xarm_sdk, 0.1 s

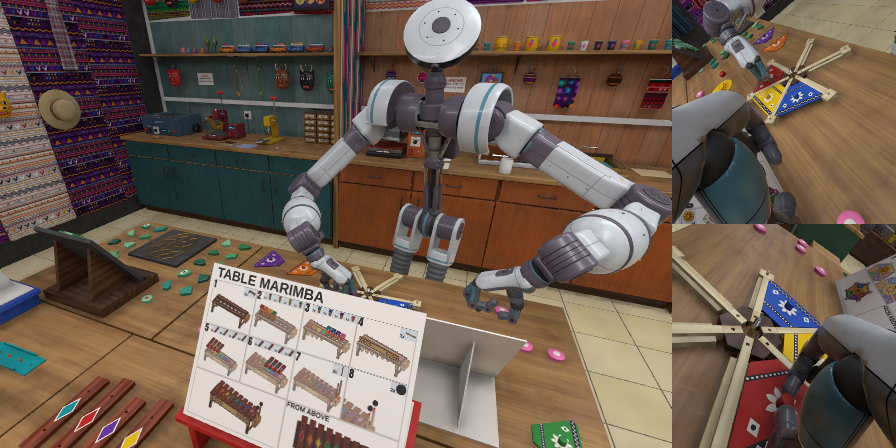R 527 -18 813, -2 3 -100, -19 98 3, 3, tips 24 41 133, 27 72 135, 9 56 79. L 460 434 957, 0 1 -100, -14 99 1, 20, tips 24 -30 133, 25 -86 136, 9 -54 93. Base. Camera 1234 590 1536, -68 -60 -43, -66 75 1
right.set_servo_cartesian([527.4, -17.7, 813.1, 178.2, -0.6, -169.1])
right.set_gripper_position(20)
right.move_thumb(24.3, 40.6, 132.6)
right.move_index(27.3, 71.6, 134.7)
right.move_middle(9.0, 56.0, 79.0)
left.set_servo_cartesian([460.3, 433.7, 957.0, 179.5, -0.1, -171.9])
left.set_gripper_position(144)
left.move_thumb(24.0, -29.6, 133.4)
left.move_index(25.1, -86.0, 135.5)
left.move_middle(8.6, -54.4, 93.0)
base.move(0.0, 0.0, 0.0)

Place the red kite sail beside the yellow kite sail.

right.set_servo_cartesian([527.4, -17.2, 812.8, 178.2, -0.5, -169.1])
right.set_gripper_position(27)
right.move_thumb(24.3, 40.0, 132.5)
right.move_index(27.3, 72.3, 134.4)
right.move_middle(9.0, 56.1, 79.0)
left.set_servo_cartesian([457.1, 487.0, 942.0, 179.5, -0.1, -176.4])
left.set_gripper_position(128)
left.move_thumb(24.0, -30.6, 133.4)
left.move_index(24.9, -84.2, 135.5)
left.move_middle(8.6, -54.4, 93.1)
